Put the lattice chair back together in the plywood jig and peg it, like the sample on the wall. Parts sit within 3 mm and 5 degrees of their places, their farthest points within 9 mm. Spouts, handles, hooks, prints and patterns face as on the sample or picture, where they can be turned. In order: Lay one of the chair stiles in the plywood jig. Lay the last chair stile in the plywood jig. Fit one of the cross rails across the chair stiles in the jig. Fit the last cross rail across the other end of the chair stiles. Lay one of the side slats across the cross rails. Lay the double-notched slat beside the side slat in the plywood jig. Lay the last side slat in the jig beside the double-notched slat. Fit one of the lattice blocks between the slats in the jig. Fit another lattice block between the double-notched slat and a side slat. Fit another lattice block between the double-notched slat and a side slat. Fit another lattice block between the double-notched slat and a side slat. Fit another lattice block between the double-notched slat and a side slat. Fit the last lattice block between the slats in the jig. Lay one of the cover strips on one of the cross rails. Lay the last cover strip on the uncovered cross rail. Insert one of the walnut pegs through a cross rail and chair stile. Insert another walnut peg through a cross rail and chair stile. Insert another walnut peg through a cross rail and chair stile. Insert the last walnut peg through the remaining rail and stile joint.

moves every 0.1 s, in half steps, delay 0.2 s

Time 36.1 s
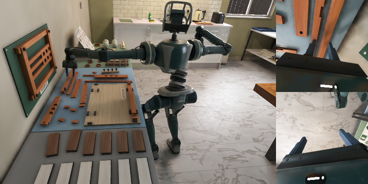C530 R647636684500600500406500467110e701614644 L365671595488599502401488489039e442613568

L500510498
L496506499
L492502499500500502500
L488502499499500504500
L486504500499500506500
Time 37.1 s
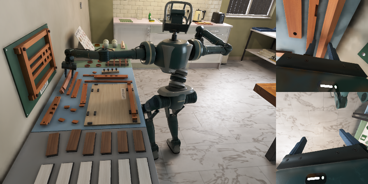C530 R647636684500600500406500467110e701614644 L360674594481598500402482489039e442614570

L490506497499500504500
L490506497500500504500
L490506497500500504500
L490504499499500506500
L492502501
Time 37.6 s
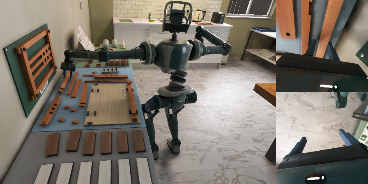C530 R647636684500600500406500467110e701614644 L357676594478597500403478489039e441614571

L494500501
L494500501
L496500499
L498500500500500502500
L500500500
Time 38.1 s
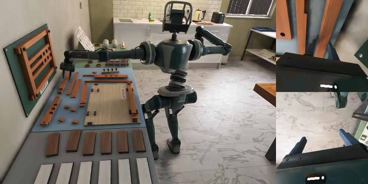C530 R647636685500600500406500467110e701614644 L355676594476597499404476489039e441615573

hold
hold
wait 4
L500502498
hold
L500500500
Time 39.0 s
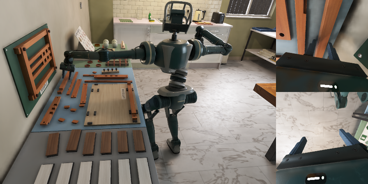C530 R647636684500600500406500467110e701614644 L355676593475597500404475489039e441615572

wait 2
L498500500
L498502500
hold
L500504500
L500504500500498500478
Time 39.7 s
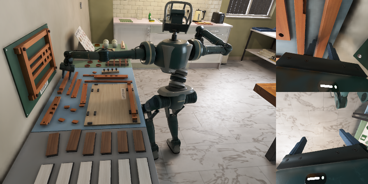C530 R647636684500600500406500467110e701614644 L355677593475597500404475489039e441615572

hold
hold
L500500500
hold
hold
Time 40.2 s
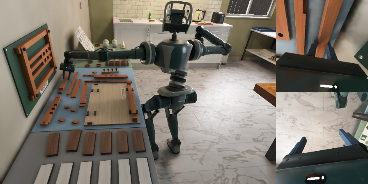C530 R647636684500600500406500467110e701614644 L355677593475597499404475488030e441615573

L500486500
L502468500
L508436501500502500500
L519414504500504500500
L544426511502506500500
L570454515502508500500
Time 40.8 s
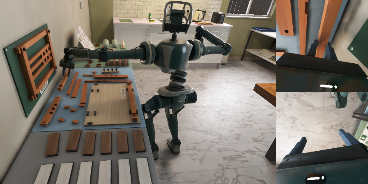C530 R647636684500600500406500467110e701614644 L357665594475597499404475490030e442612568

L589478517500510498500
L599494520500512498500e537492425
L603502521500512498500
L606504523501510496500
L608502523501510496500
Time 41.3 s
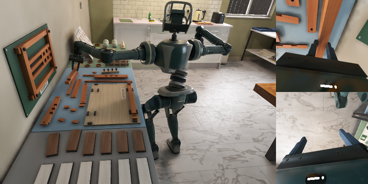C530 R647636684500600500406500467110e701614644 L383658599475597502403475500030e451609548

L606502523500512496500
L606502523500512496500
L606502523500510498500e528498468
L606502523500510498500e525502473
L606502523501512496500e520500481
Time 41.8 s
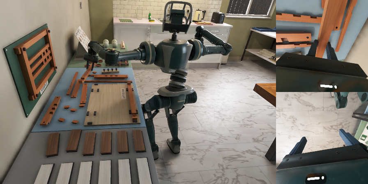C530 R647636684500600500406500467110e701614644 L409658604476597504403476508030e460606536

L606502523501512496500e516498486
L606502523500512498500e511498491
L601502522500510498500e507498493
L593502521500510496500e500502498
L568502514500510496500
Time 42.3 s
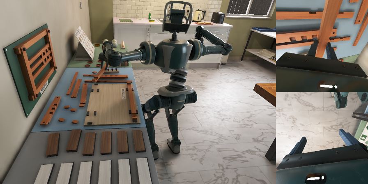C530 R647636684500600500406500467110e701614644 L440658611477597507405477519030e465606532

L539500509
L517500504
hold
L502500502500502500500
hold
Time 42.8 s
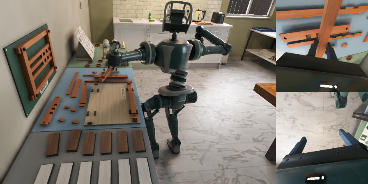C530 R647636684500600500406500467110e701614644 L448658612479598507405478522030e464606533

L500500500
B493502506
B479506518
B465509530
B458511535
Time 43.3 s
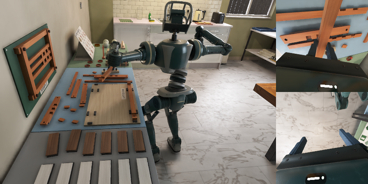C530 R644636681500600499407500464110e700614643 L448658602479598506404478520030e466606526

B461510533
B472507523
B487503511
B489504510
B479509521
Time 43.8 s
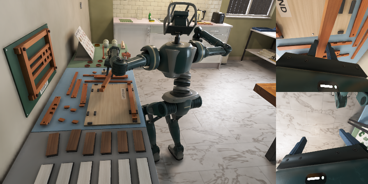C530 R638636671500600500410500456110e696614638 L449658574478597505403478511030e476606498

B465515532
B460516535
B465514530
B478509519
B490505510
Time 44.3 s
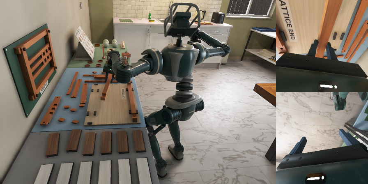C530 R629636659500600500415500447110e691614632 L451658543478597503403478501030e486606470

B488507513
B475513524
B464519533
B463520534
B470516527
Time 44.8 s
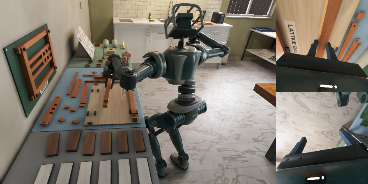C530 R621636647500600500421500439110e686614627 L455658516478597501403478492030e494606450

B484509515
hold
hold
hold
hold
